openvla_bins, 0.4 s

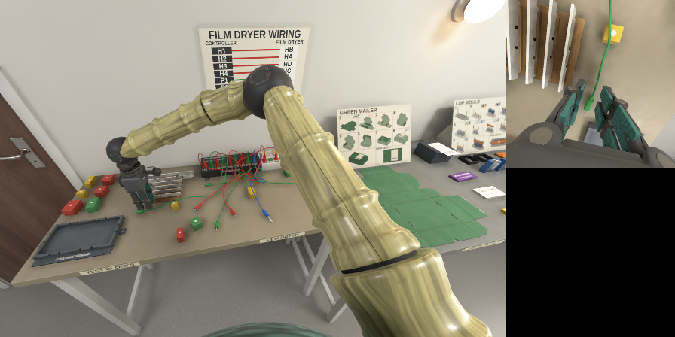R -415 127 739, -4 79 61, 18 60 -78, 28. Base. Head -17 38. Camera 610, 0 -79 -61

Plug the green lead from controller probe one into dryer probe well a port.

121 147 133 128 142 139 41 128 128 128 128 128
